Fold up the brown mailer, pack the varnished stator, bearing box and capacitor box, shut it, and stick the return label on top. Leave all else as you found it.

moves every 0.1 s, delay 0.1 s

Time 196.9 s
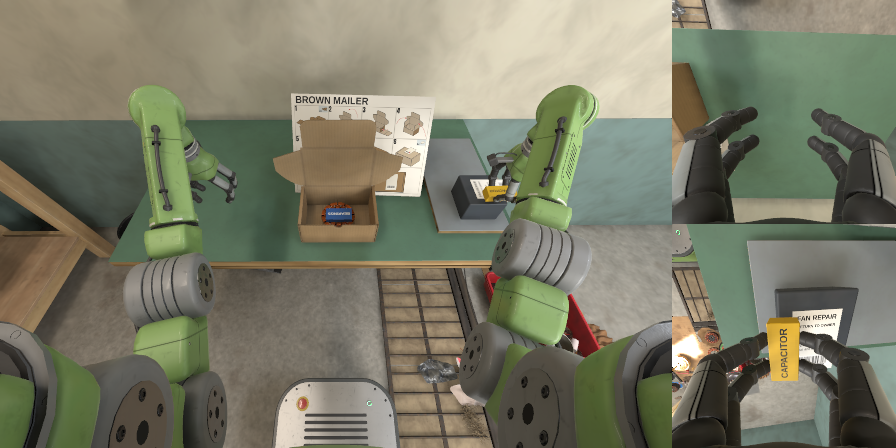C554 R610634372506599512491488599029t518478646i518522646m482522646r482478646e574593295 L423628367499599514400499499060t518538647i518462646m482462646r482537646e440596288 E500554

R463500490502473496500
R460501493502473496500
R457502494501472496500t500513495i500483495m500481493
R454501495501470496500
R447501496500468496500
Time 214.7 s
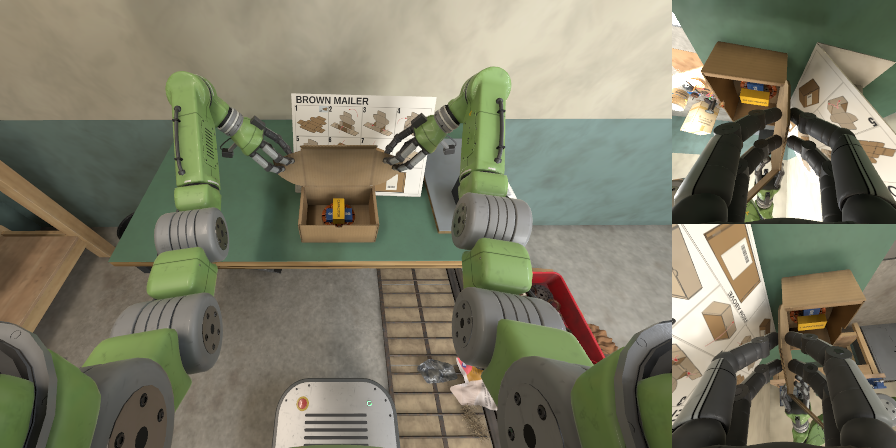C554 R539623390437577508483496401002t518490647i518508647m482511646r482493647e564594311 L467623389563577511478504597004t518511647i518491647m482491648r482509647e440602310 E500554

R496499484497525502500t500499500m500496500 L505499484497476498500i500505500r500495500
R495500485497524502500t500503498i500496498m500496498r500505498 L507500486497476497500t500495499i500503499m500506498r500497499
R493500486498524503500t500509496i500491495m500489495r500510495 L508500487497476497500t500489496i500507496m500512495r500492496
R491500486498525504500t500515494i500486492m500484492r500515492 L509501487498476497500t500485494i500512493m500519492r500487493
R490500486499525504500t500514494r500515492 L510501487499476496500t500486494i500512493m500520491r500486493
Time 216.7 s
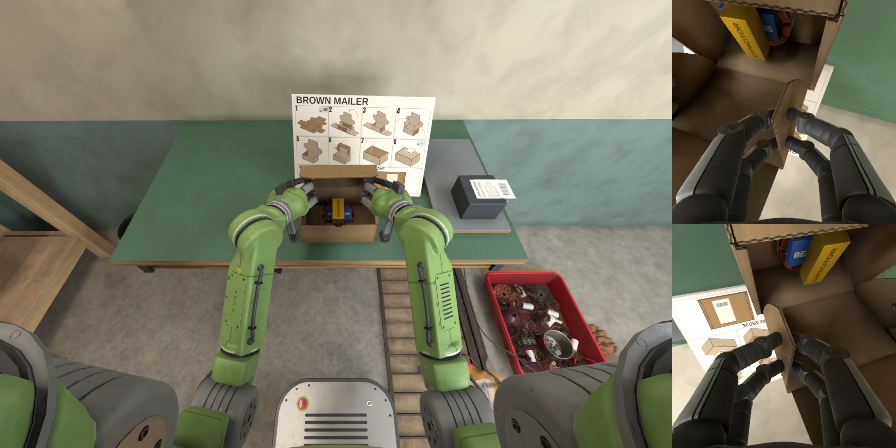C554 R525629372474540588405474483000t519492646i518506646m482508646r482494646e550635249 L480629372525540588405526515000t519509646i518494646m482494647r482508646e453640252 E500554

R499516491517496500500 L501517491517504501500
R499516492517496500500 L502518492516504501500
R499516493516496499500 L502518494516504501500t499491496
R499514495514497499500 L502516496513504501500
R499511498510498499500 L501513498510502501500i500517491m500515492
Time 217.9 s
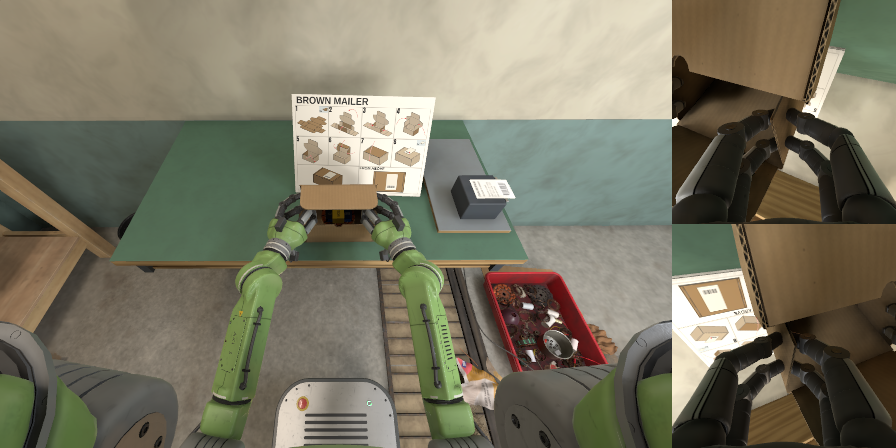C554 R526637367468508594406482470000t519492645i518507646m482508646r482494646e552641232 L480637367530508595406518529000t519509646i518493646m482493647r482509646e450644232 E500554

Lt500501500i500499500m500499500
Lt500502500i500498500m500498500r500502500
Lt500502500i500498500m500498500r500502500
Lt500506500i500494500m500493500r500506500
Lt500513500i500488500m500487499r500513500
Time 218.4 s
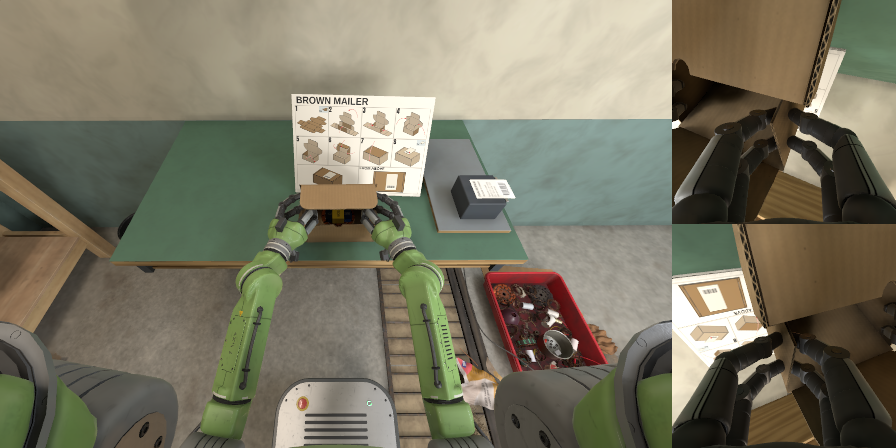C554 R526637367468508594406482470000t519493645i518507646m482509646r482494646e551641232 L480637367531508595406517529008t518513646i518489646m482490647r482513646e450644232 E500554

Lt500520499i500484500m500483499r500520500
Lt500524499i500481501m500481500r500520501
Rt499508496m501485492r501517492 Lt500525498i500481500m500481500r500518501
Lt500516500i500481500m500481500r500516500
Lt500508501i500483500m500483500r500514500
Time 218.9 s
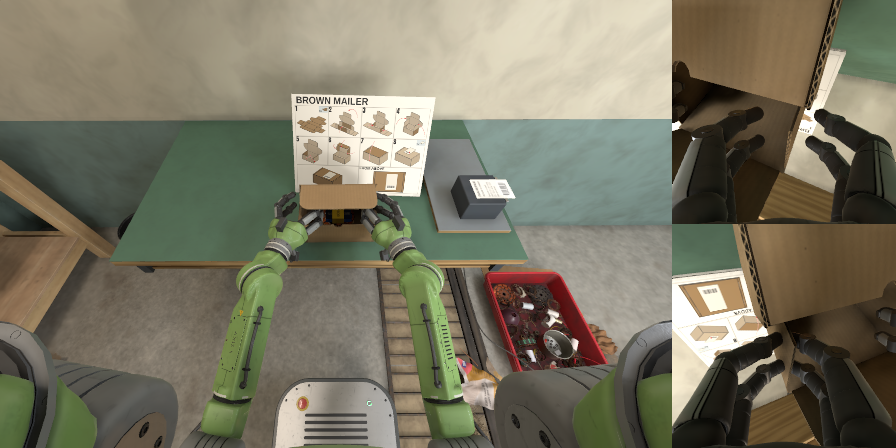C554 R526637367468508594406483470000t518492645i518507646m482509646r482494646e551641232 L481637367531508595406517529068t518547645i518463647m482463647r482539647e450644232 E500554

Rt500508497i501482491m501485492r501516492 Lr500509500
Lt500500501r500504500
hold
Lt500499500
hold
L499499499
L498498494497500500500
L497498487493501501500
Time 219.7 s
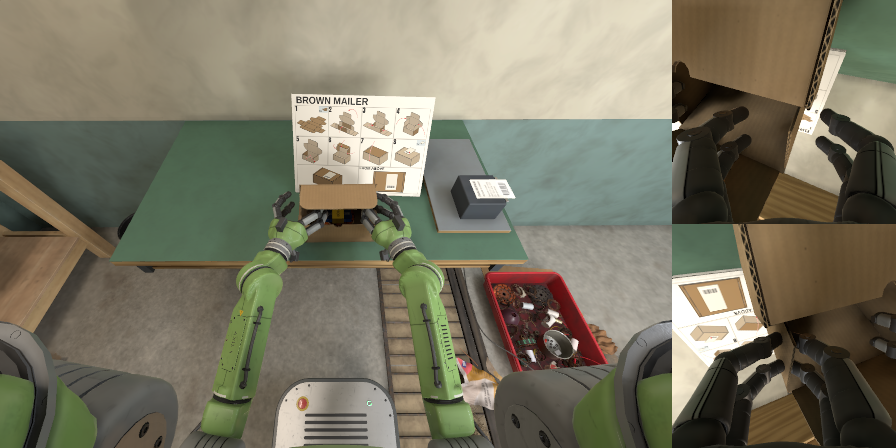C554 R526637367468508594406482470000t518492645i518507646m482509646r482494646e551641232 L481637367531508595406517529080t518548646i518452647m482452647r482548647e450644232 E500554

L494497476491501501500
L491497470490501502500
L484497476488498504500
L476495487487495507500
L462493497486491512500
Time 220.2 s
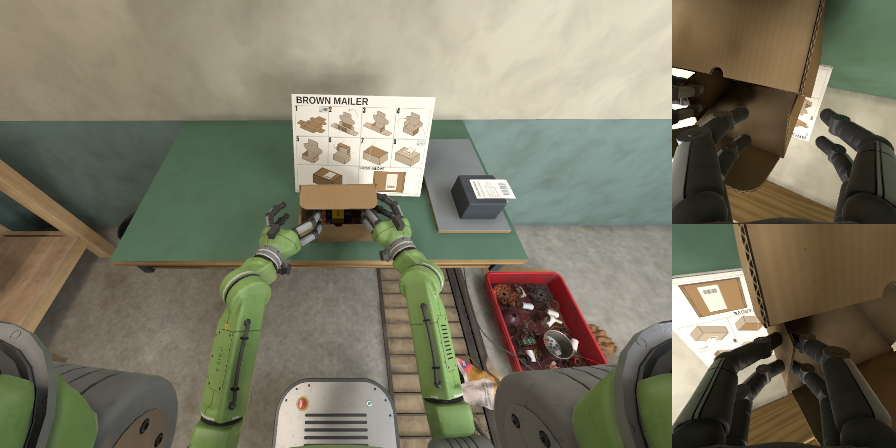C554 R526637367468508594406483470000t518492646i518507646m482509646r482494646e551641232 L476637356530527592405518525080t518548646i518452647m482452647r482548647e450641225 E500554

L452492503484489514500
L459490508481492509500
L476489511478498499500e502497559
L491487518475506487500
Ri501483492m501484492r501516493 L499485524472512478500
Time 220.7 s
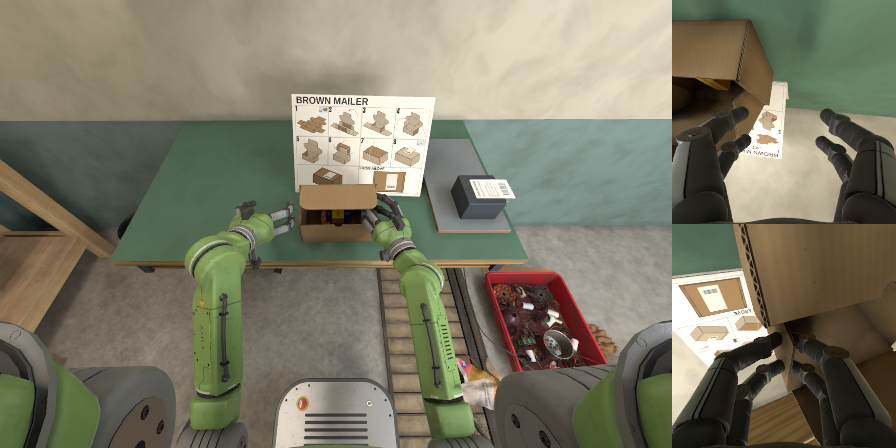C554 R526637367468508594406483470000t518492646i518507646m482509646r482494646e551641232 L459633358518557580402514512080t518548646i518452647m482452647r482548647e451639248 E500554

L503483529471516473500
L505482532471516471500
Ri501482491m501484491r501516492 L507482532471516471500
L509484530472516471500
L511487526472515471500
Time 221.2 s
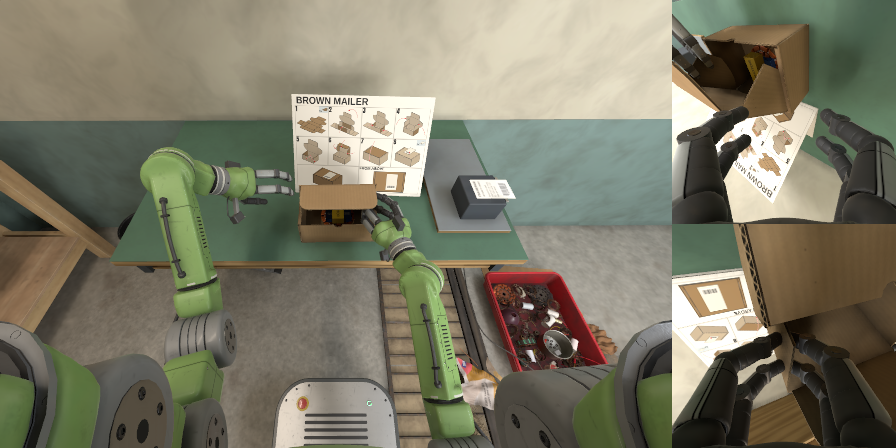C554 R526637367468508594406483470000t518492646i518506646m482509646r482494646e551641231 L463626372565567536425565516080t518548646i518452647m482452647r482548647e439618287 E500554

L513491520473514472500
L517496511480510479500
Ri501483492m501484491r501516493 L521502504488505488500
L525509499495502495500
L525513498
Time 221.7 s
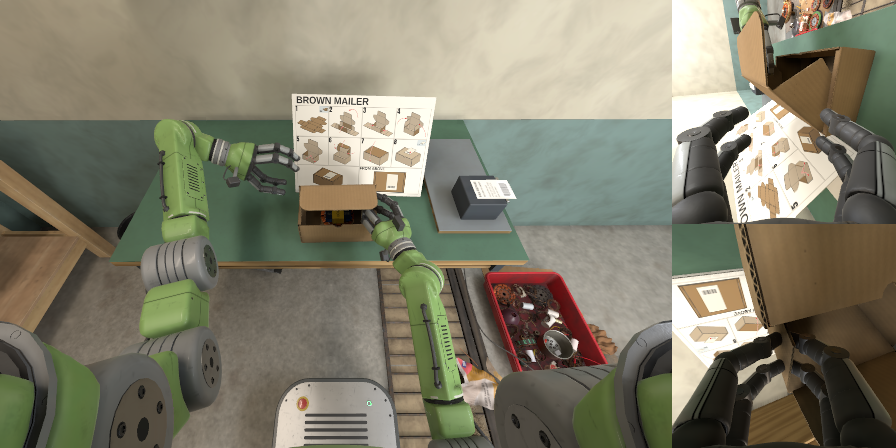C554 R526637366468508594406483470000t518492646i518506646m482509646r482494646e552641231 L472624378589545502455589499080t518548646i518452647m482452647r482548647e437605303 E500554

Ri501482491m501484491r501516492 L520515499
L511516499
L506515499
Ri501483492m501484491r501516493 L503515499
L501510499
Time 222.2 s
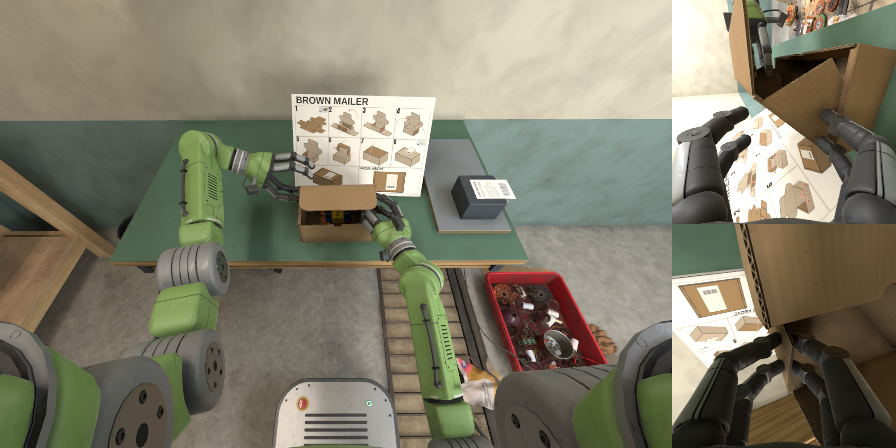C554 R526638367468509594406483470000t518492646i518506646m482509646r482494646e551641231 L479632378589545501455589499080t518548646i518452647m482452647r482548647e439610302 E500554

L501506499
Ri501482491m501484491r501516492
L501501499
hold
Ri501483491m501484491r501516493
Rt500506498i501487494m501487494r501512495
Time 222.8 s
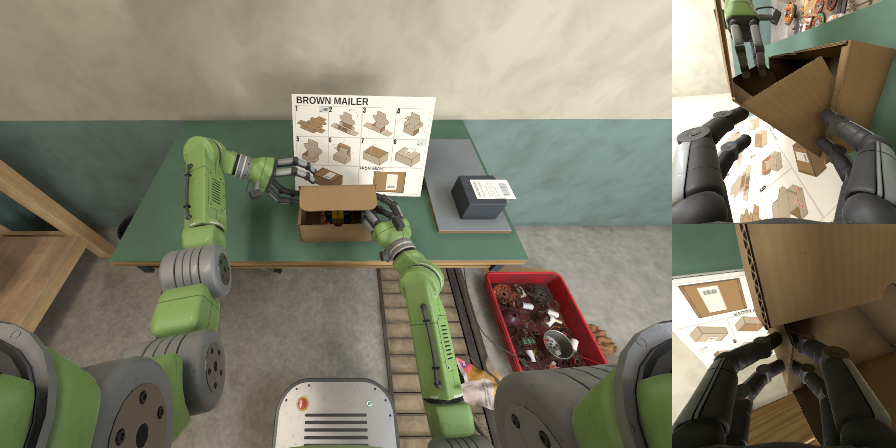C554 R526638367468508594406483470000t518491646i518506647m482509646r482494646e552641231 L479635378589545501455589499080t518548646i518452647m482452647r482548647e439611302 E500554

Rt500502499i500495498m500496498r500504498 L500500499
Rt500499500i500501500m500501500r500499500 L499501499500499500500
Rt500499500i500501500m500501500r500499500
R499499499t500498500i500502500m500502500r500499500 Lt500501501r500501500
R500499495496499500500t500498500i500502500m500502500r500498500
R502498488492498499500t500494500i500507500m500505500r500493500
R506498479489497498500t500490500i500510500m500507500r500488499 Lr500502500
